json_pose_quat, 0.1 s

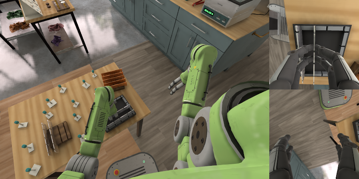R 384 -414 973, 0 0 -100, 19 98 0, 126, tips 18 -74 147, 18 74 147, -18 74 147, -18 -74 147. L 433 15 810, 0 2 -100, 97 24 0, 0, tips 18 6 145, 18 -6 145, -18 -6 145, -18 7 145. Base. Camera 98 -24 1592, 51 -17 -84, -32 -95 0
{"right": {"position": [0.384, -0.414, 0.973], "rotation": [0.000, -0.096, -0.995, -0.002], "gripper": 0.126, "thumb": [0.018, -0.074, 0.147], "index": [0.018, 0.074, 0.147], "middle": [-0.018, 0.074, 0.147], "ring": [-0.018, -0.074, 0.147]}, "left": {"position": [0.433, 0.015, 0.810], "rotation": [0.007, -0.616, -0.788, -0.006], "gripper": 0.000, "thumb": [0.018, 0.006, 0.145], "index": [0.018, -0.006, 0.145], "middle": [-0.018, -0.006, 0.145], "ring": [-0.018, 0.007, 0.145]}, "base": [0.000, 0.000, 0.000]}

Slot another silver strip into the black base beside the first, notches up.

{"left": {"position": [0.432, 0.015, 0.807], "rotation": [0.007, -0.615, -0.788, -0.006], "thumb": [0.018, -0.017, 0.131], "index": [0.018, 0.027, 0.122], "middle": [-0.018, 0.029, 0.121], "ring": [-0.018, -0.027, 0.122]}}
